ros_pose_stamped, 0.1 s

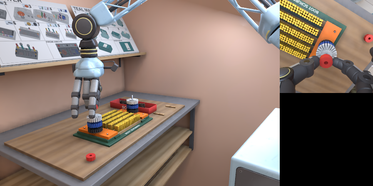R 710 132 150, 0 0 -100, -57 82 0, 23, tips 0 -25 175, 30 99 175, 0 21 177, -30 94 177. Camera 67 575 376, 66 -72 -24, -74 -67 -2
pose: {position: {x: 0.7099, y: 0.1316, z: 0.1499}, orientation: {x: 0.298, y: -0.955, z: 0.002, w: 0.002}}
gripper: {position: 0.0230}
thumb: {thumb_x: 0.0000, thumb_y: -0.0250, thumb_z: 0.1751}
index: {index_x: 0.0303, index_y: 0.0987, index_z: 0.1751}
middle: {middle_x: 0.0000, middle_y: 0.0213, middle_z: 0.1773}
ring: {ring_x: -0.0303, ring_y: 0.0941, ring_z: 0.1766}

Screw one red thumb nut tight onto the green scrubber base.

pose: {position: {x: 0.7117, y: 0.1331, z: 0.1488}, orientation: {x: 0.298, y: -0.955, z: 0.002, w: 0.002}}
gripper: {position: 0.0081}
thumb: {thumb_x: 0.0000, thumb_y: -0.0169, thumb_z: 0.1725}
index: {index_x: 0.0303, index_y: 0.0983, index_z: 0.1753}
middle: {middle_x: 0.0000, middle_y: 0.0080, middle_z: 0.1726}
ring: {ring_x: -0.0303, ring_y: 0.0940, ring_z: 0.1766}
